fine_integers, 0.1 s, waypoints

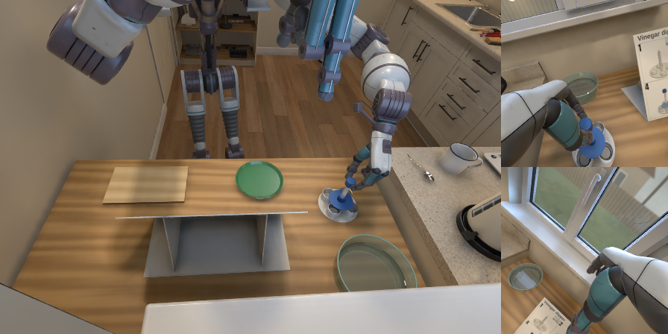R 766 5 602, 0 0 -100, 100 0 0, 83, tips 21 -14 152, 22 125 154, 9 55 93. L 693 319 145, -3 -33 -94, -99 11 0, 13, tips 20 -34 153, 23 -79 155, 9 -56 78. Base. Camera 1060 -165 761, -61 23 -76, 28 96 6
76597,480,60242,-22191,-22206,-4,8337,2143,-1376,15185,2199,12547,15411,851,5456,9328,69268,31924,14490,19191,-21350,3352,1316,2017,-3390,15307,2333,-7854,15469,910,-5637,7842,0,0,0

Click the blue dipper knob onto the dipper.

76415,884,59424,-22211,-22209,5,8008,2143,-1076,15285,2099,12147,15511,833,5483,9276,69232,31843,14485,19190,-21347,3349,0,2253,-4792,15007,2539,-6459,15082,911,-5636,7852,11,8,0
